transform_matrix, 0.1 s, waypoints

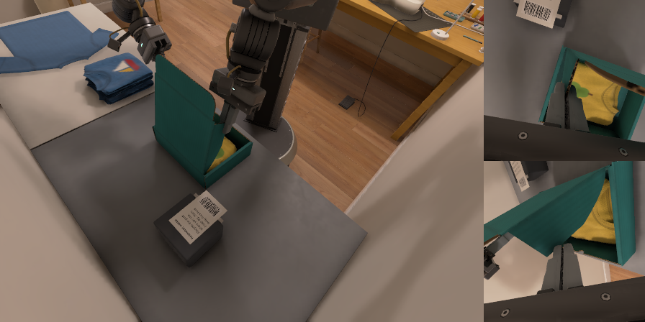R 571 -168 189, 33 69 -64, -28 -58 -77, 1. L 667 30 194, 30 -11 -95, -30 -95 2, 2. Base. Camera 1035 168 625, -56 -13 -82, -36 93 10
right matrix: 0.899 -0.283 0.335 0.571 -0.438 -0.576 0.690 -0.168 -0.002 -0.767 -0.642 0.189; gripper: 0.001
left matrix: 0.904 -0.304 0.302 0.667 -0.283 -0.952 -0.114 0.030 0.322 0.017 -0.947 0.194; gripper: 0.002
base: 0.000 0.000 0.000

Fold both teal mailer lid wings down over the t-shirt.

right matrix: 0.901 -0.283 0.328 0.553 -0.433 -0.587 0.684 -0.160 -0.001 -0.759 -0.652 0.176; gripper: 0.005
left matrix: 0.843 -0.315 0.436 0.649 -0.262 -0.948 -0.179 0.038 0.470 0.037 -0.882 0.180; gripper: 0.004
